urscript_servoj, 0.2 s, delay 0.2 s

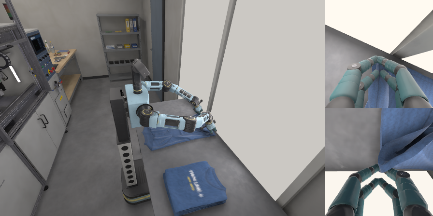R joints 84 25 -106 64 72 -52 -41, 671 -169 890, 45 0 -89, 0 100 -1, 0, tips 19 -4 131, 19 7 133, -19 3 132, -19 -6 132. L joints 89 4 -125 46 -99 54 -11, 694 132 893, 47 22 -85, 43 -90 0, 0, tips 18 2 131, 19 -7 133, -19 -5 133, -19 10 132. Torso joints 730. Base. Camera -42 -998 1810, 23 80 -56, 96 -27 1
servoj([1.4709, 0.4396, -1.8474, 1.1213, 1.2536, -0.9079, -0.7086]) # right
rq_move(255) # right
set_thumb([0.019, -0.004, 0.131]) # right
set_index([0.019, 0.007, 0.133]) # right
set_middle([-0.019, 0.003, 0.132]) # right
set_ring([-0.019, -0.006, 0.132]) # right
servoj([1.5589, 0.0648, -2.1795, 0.7960, -1.7257, 0.9469, -0.1835]) # left
rq_move(255) # left
set_thumb([0.018, 0.002, 0.131]) # left
set_index([0.019, -0.007, 0.133]) # left
set_middle([-0.019, -0.005, 0.133]) # left
set_ring([-0.019, 0.010, 0.132]) # left
set_torso([0.730])
set_base([0.000, 0.000, 0.0000])

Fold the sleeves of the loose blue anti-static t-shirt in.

servoj([1.4934, 0.4743, -1.8374, 1.1448, 1.2336, -0.8952, -0.7111]) # right
set_thumb([0.019, 0.025, 0.111]) # right
set_index([0.019, -0.036, 0.096]) # right
set_middle([-0.019, -0.038, 0.096]) # right
set_ring([-0.019, 0.034, 0.098]) # right
servoj([1.6284, 0.1731, -2.1839, 0.9415, -1.7512, 0.8927, -0.2468]) # left
set_thumb([0.018, -0.027, 0.110]) # left
set_index([0.019, 0.035, 0.098]) # left
set_middle([-0.019, 0.037, 0.097]) # left
set_ring([-0.019, -0.032, 0.099]) # left
set_base([0.000, 0.000, -0.0001])
